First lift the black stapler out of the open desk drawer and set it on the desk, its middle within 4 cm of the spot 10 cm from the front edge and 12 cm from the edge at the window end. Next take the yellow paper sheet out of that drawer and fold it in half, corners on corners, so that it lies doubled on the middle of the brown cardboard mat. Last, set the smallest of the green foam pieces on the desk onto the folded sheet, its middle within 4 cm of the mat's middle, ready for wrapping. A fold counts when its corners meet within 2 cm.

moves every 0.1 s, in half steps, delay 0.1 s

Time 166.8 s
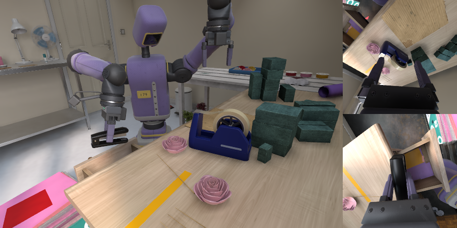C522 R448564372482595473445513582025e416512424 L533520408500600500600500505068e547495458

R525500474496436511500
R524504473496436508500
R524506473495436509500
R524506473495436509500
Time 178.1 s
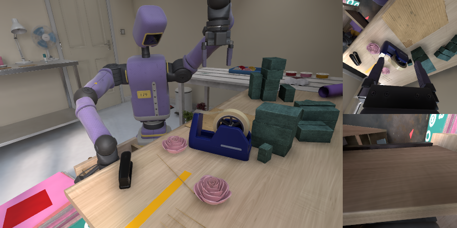C522 R440619380493600505420492560031e416545420 L533520407500600500600500505068e546495457

R497500505508500509494
R497500505
hold
hold
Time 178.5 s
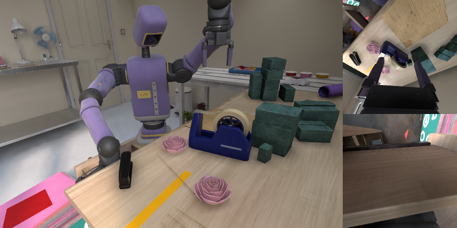C522 R440619380488599509421485559025e420546420 L533520407500600500600500505068e546495458

R497500505500500503495
R497498505
R497496505500500500500
hold
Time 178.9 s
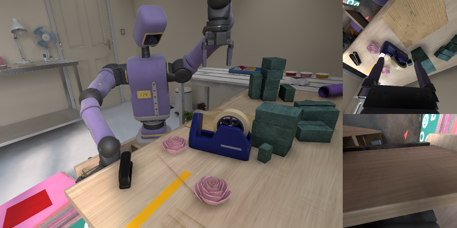C522 R440619380487599509421484559020e420546420 L533520407500600500600500505068e546495458

R499496506
R498492507
R497488505500500500503
R497490505
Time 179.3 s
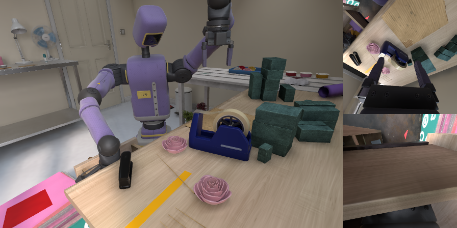C522 R440618381488599509421484559022e419545420 L533520408500600500600500505068e546495458

hold
R498498504500500500497
R498498504500500500490
hold
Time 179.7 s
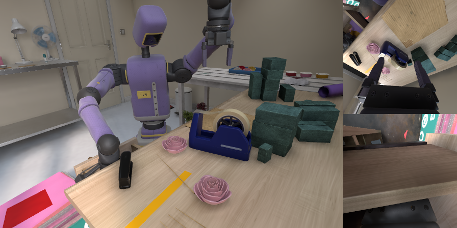C522 R440617381488599510421484559015e419545420 L533520408500600500600500505068e546495458

R498498504500500500495
hold
R498496504500500500494
R497490505
